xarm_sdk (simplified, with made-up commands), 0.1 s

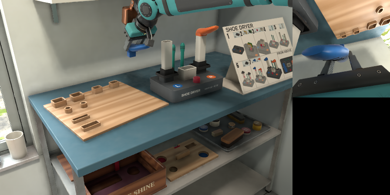R 792 84 221, 67 -5 -74, 9 100 1, 42. Camera -53 698 471, 71 -57 -41, -64 -77 -3
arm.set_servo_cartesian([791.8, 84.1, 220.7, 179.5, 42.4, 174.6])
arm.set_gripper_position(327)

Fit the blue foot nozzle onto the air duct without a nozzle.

arm.set_servo_cartesian([757.6, 36.7, 268.8, 180.3, 40.4, 173.1])
arm.set_gripper_position(250)
